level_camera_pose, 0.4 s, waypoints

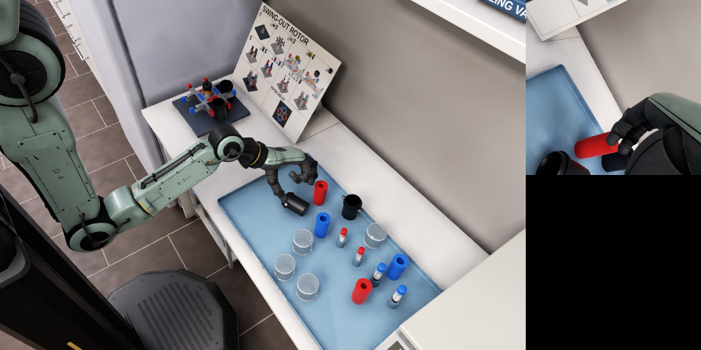R 75 838 615, 34 89 -29, 79 -11 60, 66, tips 19 14 149, 31 99 150, 8 99 150, -13 48 80. Base. Camera 949, -1 79 62, 100 2 0
R519710404534589471579489560066t500500500i500500500m500500500r500500500 B500500500

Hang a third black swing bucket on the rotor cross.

R519715405548581466558500581072t500497500i500502500m500503500
